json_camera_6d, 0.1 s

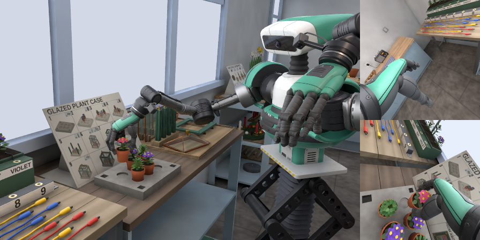R -207 107 1188, -4 96 27, -95 5 -32, 43, tips 16 17 124, 25 76 125, 6 75 125, -10 43 56, -22 41 51. L 230 24 629, -4 97 26, 81 -12 57, 96, tips 15 12 123, 21 -106 124, 4 -106 125, -13 -107 122, -28 -104 102. Base. Camera 550, 5 -96 -26
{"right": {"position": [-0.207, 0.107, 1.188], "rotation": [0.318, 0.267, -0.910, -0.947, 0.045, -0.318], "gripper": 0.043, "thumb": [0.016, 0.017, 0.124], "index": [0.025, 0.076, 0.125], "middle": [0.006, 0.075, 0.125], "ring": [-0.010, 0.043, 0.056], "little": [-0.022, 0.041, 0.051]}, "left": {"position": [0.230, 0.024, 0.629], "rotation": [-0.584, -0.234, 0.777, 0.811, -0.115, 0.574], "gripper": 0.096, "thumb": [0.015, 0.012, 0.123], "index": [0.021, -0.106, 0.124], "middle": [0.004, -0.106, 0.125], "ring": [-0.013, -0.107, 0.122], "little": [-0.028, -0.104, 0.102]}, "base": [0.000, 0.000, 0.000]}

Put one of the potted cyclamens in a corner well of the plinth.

{"right": {"position": [-0.211, 0.142, 1.194], "rotation": [0.319, 0.263, -0.910, -0.947, 0.039, -0.320], "gripper": 0.029, "thumb": [0.017, 0.032, 0.122], "index": [0.024, 0.068, 0.124], "middle": [0.006, 0.067, 0.123], "ring": [-0.010, 0.043, 0.055], "little": [-0.021, 0.041, 0.051]}, "left": {"position": [0.230, 0.024, 0.629], "rotation": [-0.584, -0.235, 0.777, 0.811, -0.116, 0.574], "gripper": 0.096, "thumb": [0.015, 0.012, 0.123], "index": [0.021, -0.106, 0.124], "middle": [0.004, -0.106, 0.125], "ring": [-0.013, -0.107, 0.122], "little": [-0.028, -0.104, 0.102]}, "base": [0.000, 0.000, 0.000]}
